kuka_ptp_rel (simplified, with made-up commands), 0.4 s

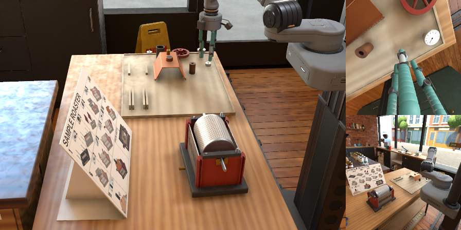R joints 3 66 61 77 -13 51 -93, 375 -428 61, 0 1 -100, 17 -99 -1, 42. Torso joints 875. Base. Camera 743 1319 877, -10 -83 -54, -99 11 2

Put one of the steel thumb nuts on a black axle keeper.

PTP_REL {A1 -1.50, A2 1.82, A3 1.52, A4 -1.51, A5 -0.01, A6 -0.01, A7 -0.31}
